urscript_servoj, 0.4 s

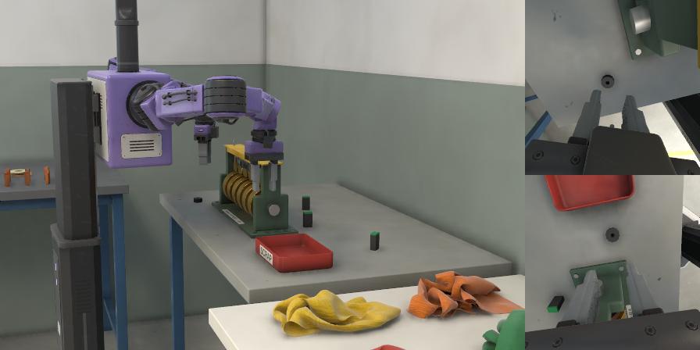R joints 126 76 50 138 -59 -97 2, 355 -255 974, 0 0 -100, -100 7 0, 36. L joints 152 76 21 136 -60 -90 46, 360 291 965, 0 0 -100, -53 -85 0, 30. Torso joints 781. Base. Camera -384 -2103 1356, 36 92 -17, 93 -37 0
servoj([2.1987, 1.3232, 0.8735, 2.4008, -1.0278, -1.6852, 0.0326]) # right
rq_move(158) # right
servoj([2.6521, 1.3223, 0.3642, 2.3672, -1.0507, -1.5726, 0.7955]) # left
rq_move(175) # left
set_torso([0.781])
set_base([0.000, 0.000, 0.0000])

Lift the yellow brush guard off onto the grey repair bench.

servoj([2.3672, 1.1349, 1.0131, 2.3222, -0.6530, -1.8083, 0.1455]) # right
servoj([2.7102, 1.1452, 0.6304, 2.2467, -0.6323, -1.7470, 0.8838]) # left
set_torso([0.780])
